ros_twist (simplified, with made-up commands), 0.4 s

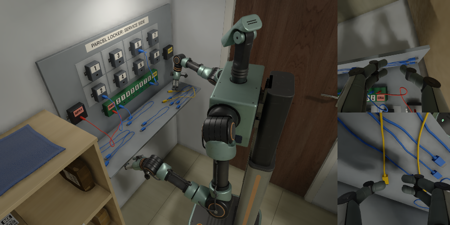R 560 -532 870, 17 14 -97, -43 90 6, 30, tips 0 -24 130, 12 23 131, -12 23 131. L 507 212 877, 74 -31 -59, 47 87 14, 26, tips 0 22 145, 12 -22 147, -12 -21 146. Base. Camera -24 870 1849, 32 -71 -62, -93 -38 -5

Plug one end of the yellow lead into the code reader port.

right_twist: {linear: {x: 0.043, y: -0.024, z: -0.022}, angular: {x: -0.05, y: -0.10, z: 0.01}}
right_gripper: {position: 0.030}
right_thumb: {thumb_x: 0.000, thumb_y: 0.000, thumb_z: 0.000}
right_index: {index_x: 0.000, index_y: 0.000, index_z: 0.000}
right_middle: {middle_x: 0.000, middle_y: 0.000, middle_z: 0.000}
left_twist: {linear: {x: 0.000, y: 0.000, z: 0.000}, angular: {x: 0.00, y: 0.00, z: 0.00}}
left_gripper: {position: 0.026}
left_thumb: {thumb_x: 0.000, thumb_y: 0.000, thumb_z: 0.000}
left_index: {index_x: 0.000, index_y: 0.000, index_z: 0.000}
left_middle: {middle_x: 0.000, middle_y: 0.000, middle_z: 0.000}
cmd_vel: {linear: {x: 0.000, y: 0.000}, angular: {z: 0.000}}
